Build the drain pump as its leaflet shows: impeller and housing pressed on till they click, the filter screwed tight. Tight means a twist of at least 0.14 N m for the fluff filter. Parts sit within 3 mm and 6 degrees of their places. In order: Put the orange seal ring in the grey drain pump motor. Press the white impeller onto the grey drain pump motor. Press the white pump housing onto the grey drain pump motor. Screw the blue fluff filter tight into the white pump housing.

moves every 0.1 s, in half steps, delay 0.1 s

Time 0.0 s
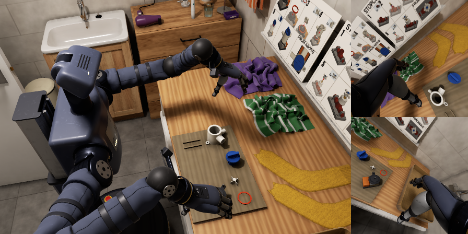C546 R510699350500600500599500515096t515488623i521606624m504606625r487607622l472604602e420664303 L540693465500600500401500485096t515512623i521394624m504394625r487393622l472396602e485697514

hold
Rm500498500
Ri498500500m500481499r500489501l500498501
Ri496500500m500456485r500458494l502476507
Ri495500500m502446462r502437467l506446496
Rm502460457r503450448l507440468
Ri498500500m502483470l505463455
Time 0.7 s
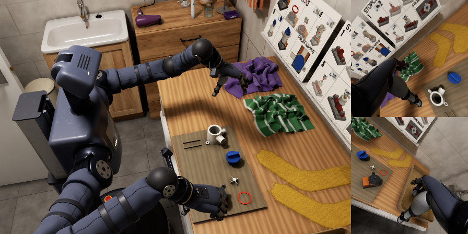C546 R510699350500600500599500515076t515488623i517605624m505552598r489549601l476561605e420664303 L540693465500600500401500485096t515512623i521394624m504394625r487393622l472396602e485697514

Rl501490465
Rm500499494l500500486
Rt500501500i500499500m500500495r500501495l500501494
R510510511t500509501i500491501 L491500515
R525526527500502500500t500514501i500488501 L477500538e484498542
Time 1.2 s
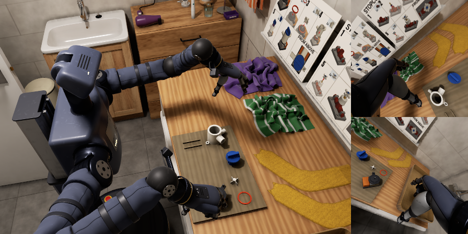C546 R511699350500600500599500515067t515491624i515602625m506543574r490540567l478539560e421664303 L539693466500600500401500485096t515512623i521394624m504394625r487393622l472396602e484698515

R543542545t500515501i500485501 L466500563e473496570
R554552557499504497500t500513500i500487500 L457500582e457488593
R560558563499504497500t500507501i500492501r500500499 L453500588e442478603
R560560563501504498500t501522498i501478498m500500498r500500497l500500498e581452547 L450500589e431470605
R561560561501504498500t500508500i500493500m501500500r500500499l501500500 L448498588e419468601
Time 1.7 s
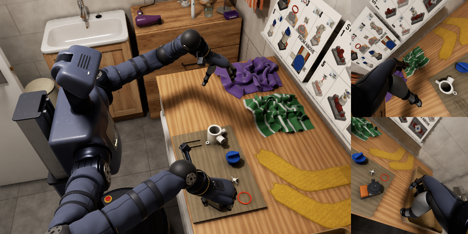C546 R525713364500600499599500512034t515512625i516579626m506543574r490540565l478539559e439654310 L528694486500600500401500485096t515512623i521394624m504394625r487393622l472396602e472694539

R560558563502504497500t501518497i501484497m500500498r500501498l500500498 L448496588e409462594
R560562563502504497500t499490500i499511500m500500501r500500502l500500501 L449502591e403472586
R562560564502504497500e597492557 L450500589e407482572
R563558562499504497500i499513501e600524543 L451500587e415500558
R561560561501504498500e598550532 L450500585e419512549
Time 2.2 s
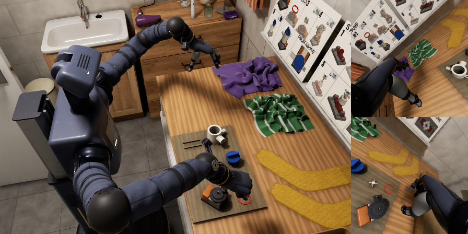C546 R541729381501600499600499509037t515511624i515583625m506543574r490540566l478539559e464649325 L515693510500600500401500485096t515512623i521394624m504394625r487393622l472396602e448688560

R556554553502504497500e582550531 L456500576
R547544545e565544528 L463498564
R531528530e542534516 L477498542
R514510511501502498500e518518504 L490498517
hold
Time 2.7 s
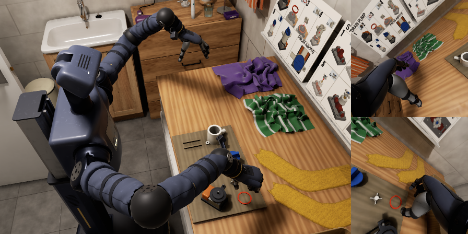C546 R551739391502600500600498507039t515510624i515584625m506543574r490540566l478539560e479659331 L507693524500600500401500485096t515512623i521394624m504394625r487393622l472396602e435691566

R499500497
hold
hold
R500502500
R500520500
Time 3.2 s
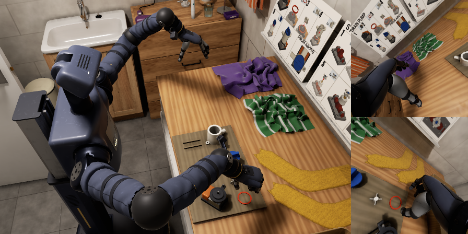C546 R551739391502600500600498507039t515510624i515584625m506543574r490540566l478539560e479659331 L507693524500600500401500485096t515512623i521394624m504394625r487393622l472396602e435690566

R498544499498500499500
R498562499
R500570500
R500562500
R500546500
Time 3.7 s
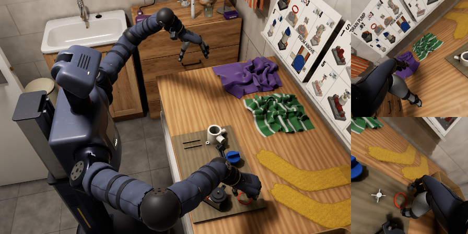C546 R551753391502600499600498507039t515509624i515584625m506543574r490540566l478539560e483663332 L507693524500600500401500485096t515512623i521394624m504394625r487393622l472396602e435690566

R500532500
R498522499
R500512500
hold
hold
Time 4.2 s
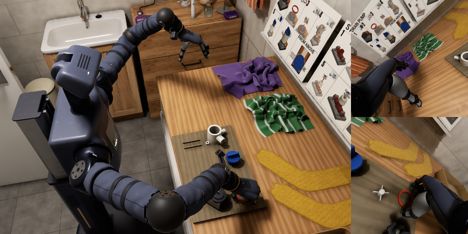C546 R551759391502600500600498507039t514509624i515584625m506543574r490540566l478539560e486668333 L507693524500600500401500485096t515512623i521394624m504394625r487393622l472396602e435690566

hold
Rt501507500i500495500
hold
Ri500495500 L500500500
Ri500495500
Ri500495500
Ri500495500
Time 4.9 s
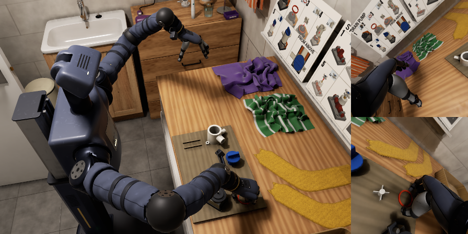C546 R550759391502600500600498507033t515512624i515578625m506543574r490540566l478539560e486668333 L507693524500600500401500485096t515512623i521394624m504394625r487393622l472396602e435690566

Rt500505500i500495500
Rt500505500i500495500
Rt500506500i500501500
Rt500502500i500498500
Rt501507500i501493499m500500499r500500499l500500499
Rt501508500i501491499m500500497r500500497l500500498
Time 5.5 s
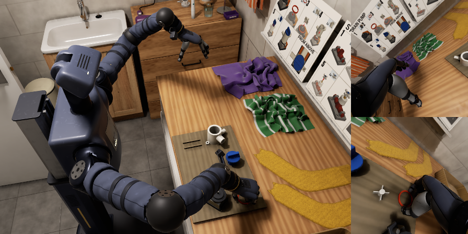C546 R551759391502600500600498507029t515513624i515572625m506543574r490540566l478539559e486668333 L507693524500600500401500485096t515512623i521394624m504394625r487393622l472396602e435690566

Rt501509499l501500497
Rt501509499i501494499m500500497r500500497
Rt501509499i501493499m500500497l501501498
Rt501509499i501492498m500500497r500501498l500501498
R498504499t500508499i500491498m500500497r500501498l500500498
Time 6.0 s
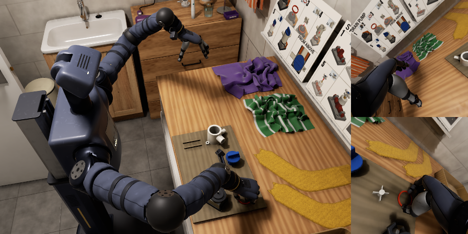C546 R551759391502600500600498507021t515520624i516568625m506543568r490540562l479540556e486668333 L507693524500600500401500485096t515512623i521394624m504394625r487393622l472396602e435690566

Rt501509499i501490498r500500497l500500498
Rt501510498i501489497m500501498r500500497l500501498
hold
Rt501511498i502488496m500501498r499501498l500501498
R499502497
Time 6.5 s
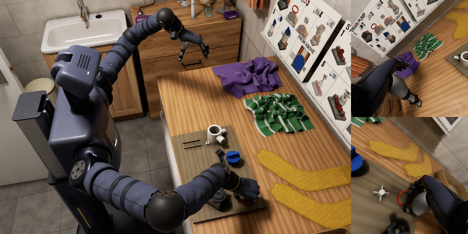C546 R551759391502600500600498507021t515520624i515568625m506544565r490541558l479541553e486668333 L507693524500600500401500485096t515512623i521394624m504394625r487393622l472396602e435690566

Rm500501498r500501498l500501498
hold
hold
Rm500500499r499502499
R500502500
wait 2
R498494499
R498484499
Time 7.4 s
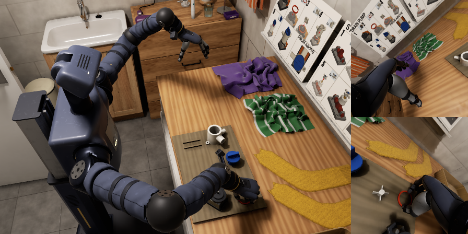C546 R551758391502600500600498507022t515520624i516568625m506545563r490543556l478542551e486667333 L507693524500600500401500485096t515512623i521394624m504394625r487393622l472396602e435690566

R500468500
R497454501t500507499i500492498
R487438499t500503500i500496500
R472428497m500499501r500500501l500499501
R445434494m500499502r500499501
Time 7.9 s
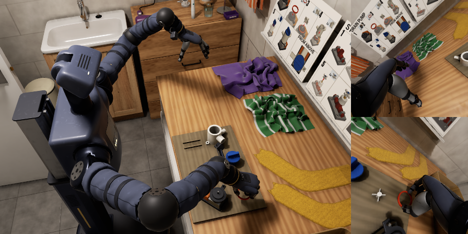C546 R549747391503600500600497507022t515519624i515567625m506545563r490543556l478542551e482662332 L507693524500600500401500485096t515512623i521394624m504394625r487393622l472396602e435690566

R421450491t500504500i500496499r500499501l501499501
R410460490t501506499i501494498
R415468490t501508499i501493498m500501499r500501500l501501500
R436492494t501509498i501492498r500501499
R463514496t501511498i501490497l500501499
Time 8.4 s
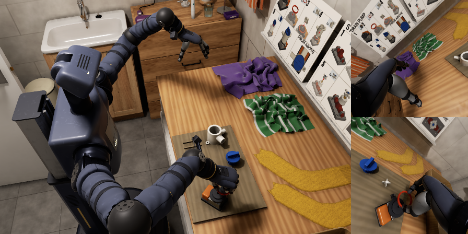C546 R527736388503600500600497507022t515519624i516567625m506545564r490543557l478542552e466657320 L507693524500600500401500485096t515512623i521394624m504394625r487393622l472396602e435690566

R487520499t501509498i501492498m500500499
R497516501t500504499i500496499
Ri500497499m500499500l500499501
Rm500499501r500500501
Rm500500502r500499501
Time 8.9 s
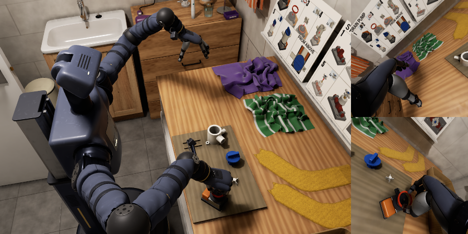C546 R525739388503600500600498507022t515519624i515568625m506544563r490543557l478541552e467658320 L507693524500600500401500485096t515512623i521394624m504394625r487393622l472396602e435690566

Rl501500501
hold
hold
R500512500501500503500
R501524498
R501526498501500503500
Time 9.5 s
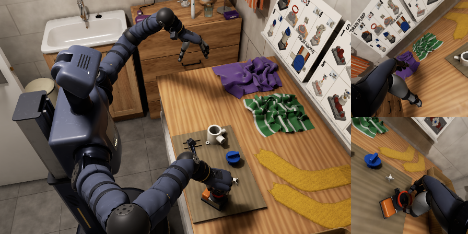C546 R525740388501600500600499507022t515519624i515568625m506545565r490542557l478541552e468659320 L507693524500600500401500485096t515512623i521394624m504394625r487393622l472396602e435690566

R500518500
R500512500
R500510500
R498510499
R500510500r500500501
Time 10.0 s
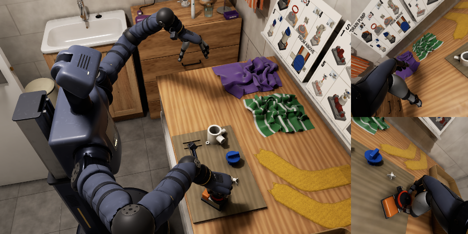C546 R526744388501600500600499507022t515519624i515568625m506545565r490542557l478541552e469660321 L507693524500600500401500485096t515512623i521394624m504394625r487393622l472396602e435690566

hold
Rt501505500i501495499
Rt501507500i501493499m500500499r500501499l500500499
Rt501508499i501492498r500501498
Rt501509499i501491498m500500499
R500504500t501506499i501496499m500499502r500499501l500500501
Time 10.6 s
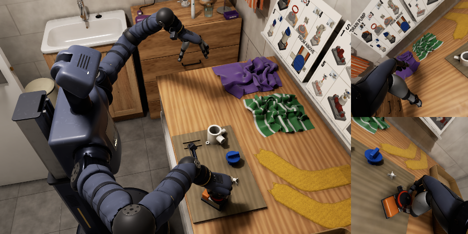C546 R525745388501600500600499507022t515519624i515567625m506545564r490543557l478541552e470660321 L507693524500600500401500485096t515512623i521394624m504394625r487393622l472396602e435690566

Rt501501500i501504500m500497504r500498504l501499504
R500502500t500497500i500509500m500499509r500499506l501498507
R502498501i500510501m500499507r500499504e499506497
R504482505500502500500t500496501i499508501m500501506l500499504
R512466512500506500500t501497501i500502501r500500502
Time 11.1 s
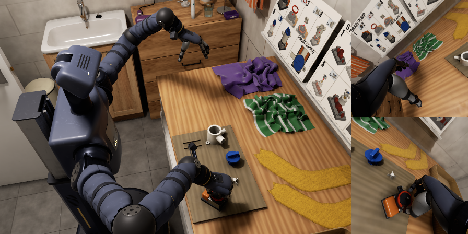C546 R526744389500600500600500506029t514517624i515578626m506543573r490541563l479539559e469661321 L507693524500600500401500485096t515512623i521394624m504394625r487393622l472396602e435691566

R532468536500518500500t501499500r500500502
R552484560500528500500i500499500r500500502e566478580
R564494575500532500500t500501500r500500502e579496593
R564498572500532500500e572510586
R552496557500526500500r500499501e557520568
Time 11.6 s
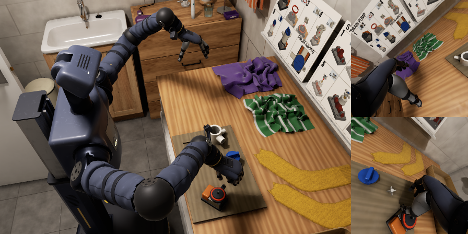C546 R539739403500600500599500483029t515516625i515577626m506543575r490541566l479539560e484657340 L507693524500600500401500485096t515512623i521394624m504394625r487393622l472396602e435691566

R536496541500520500500e541526544
R518498520501512498500e521518523
R506500506
hold
hold
hold
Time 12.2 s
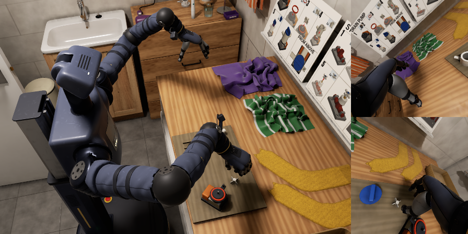C546 R544739409500600500596500474029t515516625i515577626m506543575r490540566l479539560e489660346 L507693524500600500401500485096t515512623i521394624m504394625r487393622l472396602e435691566

Rt500497501i501504501m499500504
Rt500489501i503514501m499503521
Rt500479500i505519500m498525542
Rt500477498i506522498m500549543
Rt500483497i506515497m501557526
Rm502535507
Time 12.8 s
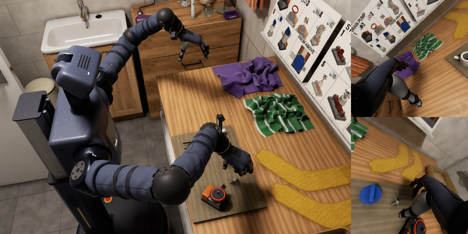C546 R544739409500600500596500474082t515493624i521602625m505578623r490540566l479539560e489660346 L507693524500600500401500485096t515512623i521394624m504394625r487393622l472396602e435691566

Rm501518500
hold
hold
hold
hold
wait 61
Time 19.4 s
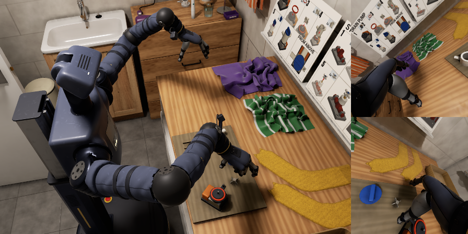C546 R544739409500600500596500474096t515488623i524602625m506606625r490540566l479539560e489660346 L507693524500600500401500485096t515512623i521394624m504394625r487393622l472396602e435691566

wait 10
R499520502t500511502i500496500m500494500
R499544502t500517502i500490500m500488500e517526503
R500562500t500515501m500488500e523542500
R501568498t500511500i500495498m500488500e522546499
R498560499t500510499i500493499m500488500e518540502
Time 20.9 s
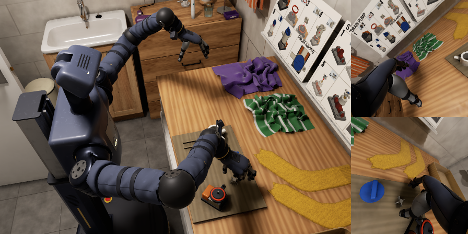C546 R544748409500600500597500474074t515504625i523592626m506594625r490540566l479539560e492665346 L507693524500600500401500485096t515512623i521394624m504394625r487393622l472396602e435690566

R497544501500498500500t500506500i500489500m500488500e512528503
R498528499t500505500i500488500m500489500e507518500
R499520497t500504500i500495500m500495500
R499510497i500496500m500497500
Rt500503500
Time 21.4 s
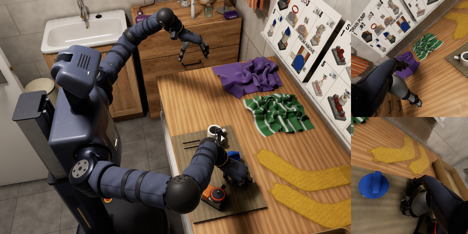C546 R544758409500600500597500475050t515514624i523580625m506579625r490540566l479539560e495672347 L507693524500600500401500485096t515512623i521394624m504394625r487393622l472396602e435690566

Rt500507499i500495499m500495499r500500499l500500499
Rt500501500i500499500m500499500r500501500l501500500
hold
Rr500500501
Rt500504500i500495500m500495500
hold
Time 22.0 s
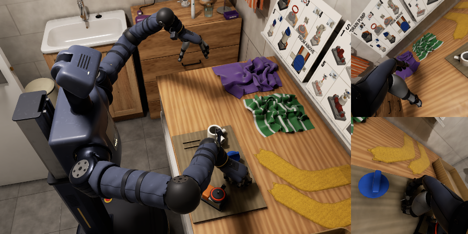C546 R543758409500600500597500475045t515516624i523577625m506577625r490540566l479539560e495673347 L507693524500600500401500485096t515512623i521394624m504394625r487393622l472396602e435690566

Rt500505500i500495500m500495500
Rt500504500i500495500m500495500
Rt500504500i500495500m500495500
Rt500504500i500495500m500495500
Rt500504500i500495500m500495500
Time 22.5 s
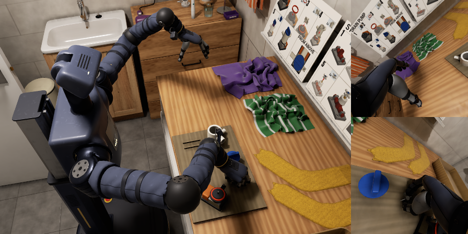C546 R543758409500600500597500475028t515524624i523567625m506567625r490540567l479539560e495673347 L507693524500600500401500485096t515512623i521394624m504394625r487393622l472396602e435690566

Rt500504500i500495500m500495500
Rt500504500i500495500m500495500
Rt500504500i500495500m500495500
Rt500505500i500495500m500495500
Rt499500500i500495500m500499500
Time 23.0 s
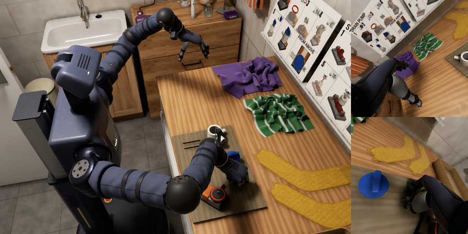C546 R543758409500600500597500475017t515529625i523561626m506561626r490540567l479539560e495673347 L507693524500600500401500485096t515512623i521394624m504394625r487393622l472396602e435690566

Rt500505499i500498499m500498499r500500499
Rt501513496i499495498m500494497r500500497l500500498
Rt502521494i499493497m500491496l500500497
Rt502515496i499494498m500492497r500500497
Rt502515496i499493498r500500497l501500497
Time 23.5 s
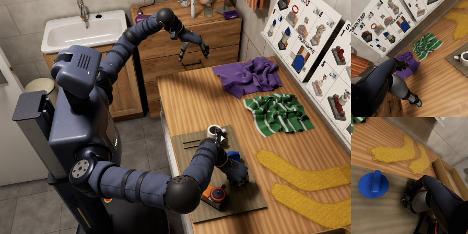C546 R543758409500600500597500475013t515531624i524559625m507560625r490540564l479539557e495673347 L507693524500600500401500485096t515512623i521394624m504394625r487393622l472396602e435690566

Rm499491497r500500497
R500496500r500500497l501501498
R501476503m499492496r500500497l500500498
R500452500
R494430494500496500500r500501497l500500498
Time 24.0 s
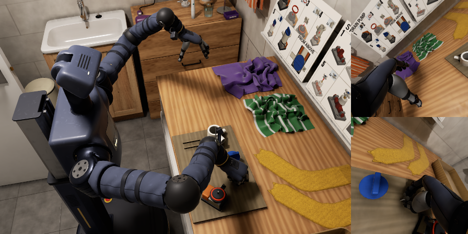C546 R544753409500600500597500475011t516532624i523558625m507558625r491540559l479539554e494670346 L507693524500600500401500485096t515512623i521394624m504394625r487393622l472396602e435690566

R484420483499490502500
R465430462500478500500
R448446440500466500500t500513496r499501499l500501499e429496398
R437462426502458501500t500514495i499494497
R436474428501456503500t500516494i499493497m499491496r499501499
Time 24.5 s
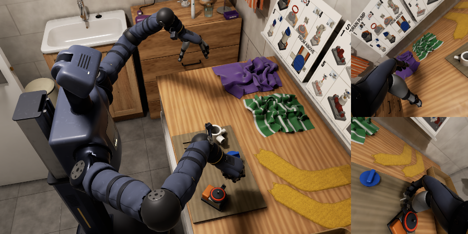C546 R535738399500600500600500493011t516532624i523558625m507559625r490541557l479540552e483665332 L507693524500600500401500485096t515512623i521394624m504394625r487393622l472396602e435691566

R449492445499466502500t501519493i499492497r500502499l500501499
R465506465500478500500t501520493m499490495
R484514483500488500500t501517495i500493498m499491496
R496512495t500514496i500495498m499493497l500501500
R501508498499500502500
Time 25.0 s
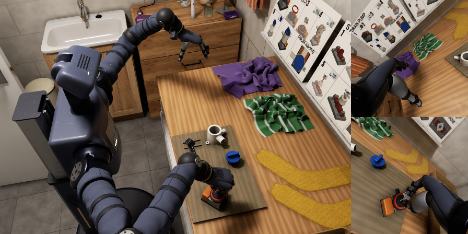C546 R525737389500600500599500517012t516531624i523557625m507559625r490543556l478541551e466672312 L507693524500600500401500485096t515512623i521394624m504394625r487393622l472396602e435691566

hold
hold
hold
hold
R499504502496494491500
R497506501492488483500
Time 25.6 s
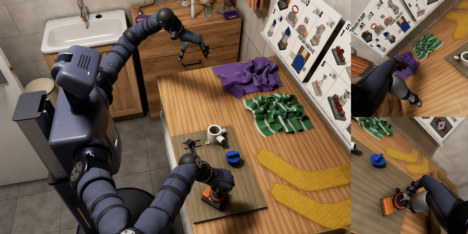C546 R526738389502600499598498518012t516531624i523558625m507559625r490543556l478542551e467673312 L507693524500600500401500485096t515512623i521394624m504394625r487393622l472396602e435691566

R496510500493490489500
R498510499
R500510500
R500510500
R500508500
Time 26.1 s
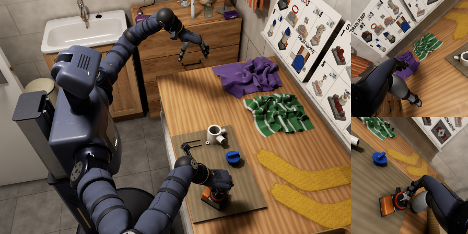C546 R525740388507600496597494522012t516531624i523558625m507559625r490543556l478542551e467674312 L507693524500600500401500485096t515512623i521394624m504394625r487393622l472396602e435691566

hold
hold
hold
R500504500
R500510500
R500516500e504494505
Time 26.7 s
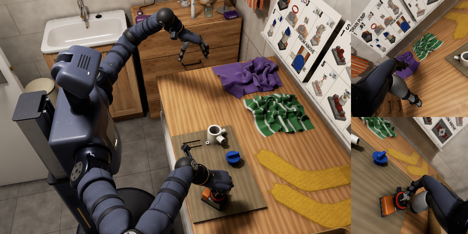C546 R525742389507600496597494522012t516531624i523558625m507559625r490543556l478542551e467674312 L507693524500600500401500485096t515512623i521394624m504394625r487393622l472396602e435691566

R500514500e505490508
R500510500498500499500t501516495m498492496e503494502
Rt501518494m498491496e503498502
R498502499t501520493i500493498m499490495
R498494499t502521493
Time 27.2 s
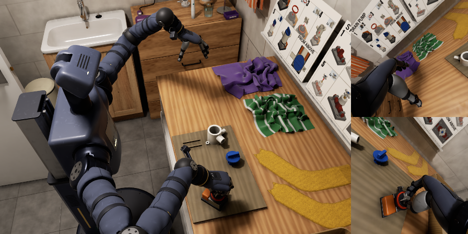C546 R525743389508600496597493522012t515532624i523558625m506559625r490543556l478542551e468672313 L507693524500600500401500485096t515512623i521394624m504394625r487393622l472396602e435691566

R500494500m499489495
Rt500514496i500495499m498491497
Rt500516495i499495498m498491496
Rt501518494i499493498m499489495
Rt501515495i500495498m499491496
Rt500505499i500498500m500497499
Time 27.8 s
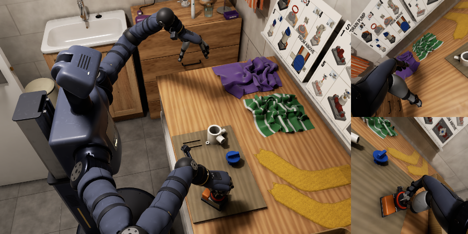C546 R525743389507600496597494522012t516531624i523558625m507559625r490543556l478542551e468672313 L507693524500600500401500485096t515512623i521394624m504394625r487393622l472396602e435691566

R500498500t500499500i500501500m500501500
R500500500t500498500i500503500m500503500
R498498499500498500500t500497500i501504500m500504500
R498482499501490503500t500497500i501505500m500504500
R500460500502480504500t499488500i500515500m500512500r500498504l500498503
R500438500503470507500t499482500i500523500m500519500r500499503l500499503
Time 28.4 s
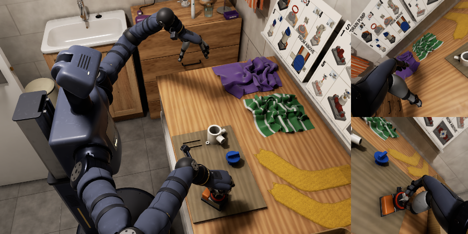C546 R525740388507600496596495527022t516526625i524563625m507565626r490543556l478542551e466672312 L507693524500600500401500485096t515512623i521394624m504394625r487393622l472396602e435691566

R499426497503464507500t499477500i500525500m500524500r500498507l501498505
R501420498503462507500t500480500i500521500m500522500r500500504l501499503
R500422500501462506500r500500504l500500502e484498492
R500434500501468506500r500500502l500500502e492498498
R500452500501476506500i500501500r500500502e497496501
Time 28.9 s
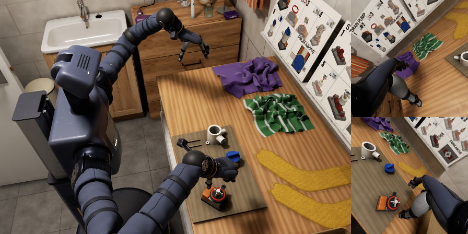C546 R525719388502600500582499558082t515498625i524595626m507595626r490541564l478540557e458670308 L507693524500600500401500485096t515512623i521394624m504394625r487393622l472396602e435690566

R500474500501486503500r500500502e501498503
Rr500499501l500500502
Rr500499501
R500500500
Rl501499501
R501500498
R501500494500502500500
